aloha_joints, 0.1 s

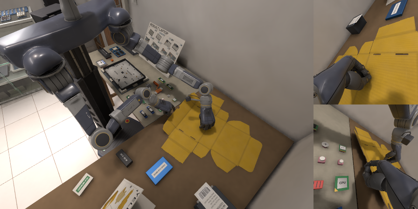R joints 10 42 -88 93 10 -68 51, 413 106 32, 9 -1 -100, 82 56 6, 0, tips 33 78 94, 31 105 123, 5 40 64, -10 37 59, -22 37 55. L joints 20 54 -50 41 68 -58 -55, 644 134 16, 3 -1 -100, -57 82 -2, 0, tips 13 -46 122, 22 -46 124, 5 -49 124, -12 -51 122, -28 -53 109. Torso joints 602. Base. Camera 648 -390 805, -32 53 -78, 87 50 -2
[0.348, 0.936, -0.866, 0.721, 1.192, -1.020, -0.965, 0.00, 0.013, -0.046, 0.122, 0.022, -0.046, 0.124, 0.005, -0.049, 0.124, -0.012, -0.051, 0.122, -0.028, -0.053, 0.109, 0.176, 0.740, -1.544, 1.617, 0.168, -1.184, 0.889, 0.00, 0.033, 0.078, 0.094, 0.031, 0.105, 0.123, 0.005, 0.040, 0.064, -0.010, 0.037, 0.059, -0.022, 0.037, 0.055, 0.602, 0.000, 0.000, 0.000]

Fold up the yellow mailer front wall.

[0.333, 0.923, -0.867, 0.679, 1.198, -1.012, -0.990, 0.00, 0.019, -0.071, 0.109, 0.020, -0.034, 0.118, 0.004, -0.042, 0.121, -0.012, -0.051, 0.122, -0.028, -0.053, 0.109, 0.172, 0.756, -1.527, 1.609, 0.186, -1.190, 0.882, 0.00, 0.033, 0.077, 0.094, 0.028, 0.109, 0.121, 0.005, 0.040, 0.064, -0.010, 0.037, 0.059, -0.021, 0.037, 0.055, 0.601, 0.000, 0.000, 0.000]
